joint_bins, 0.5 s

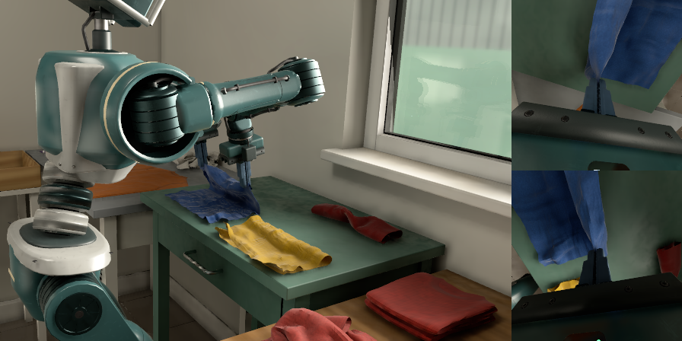R joints 101 6 -108 97 -93 67 2, 431 62 915, 21 9 -97, 98 -1 21, 2. L joints 110 67 -119 117 84 -70 -39, 433 304 918, 18 1 -98, -98 -1 -18, 2. Torso joints 377. Base. Camera -340 -1106 1291, 55 80 -24, 83 -56 4

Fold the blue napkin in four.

128 116 116 152 104 132 168 0 121 150 118 163 90 138 152 11 128 128 128 128
